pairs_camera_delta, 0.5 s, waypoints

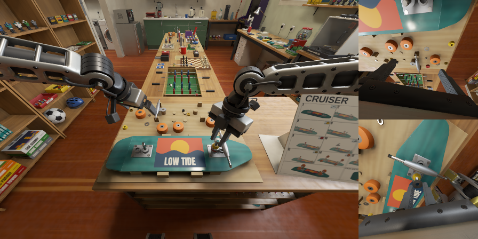R 133 70 415, -15 77 61, 60 57 -57, 24. L -152 -42 464, 14 31 94, -95 -22 22, 110. Base. Head 0 45. Camera 469, 0 -71 -71

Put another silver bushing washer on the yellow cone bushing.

R: position x=-1 y=+8 z=+11 rotation rx=+0.0 ry=+5.7 rz=+5.8 grip=-2 | L: position x=+0 y=+0 z=+0 | base forward=+0 left=+0 turn_left=+0.0 | head pan=-0.1 tilt=-0.1
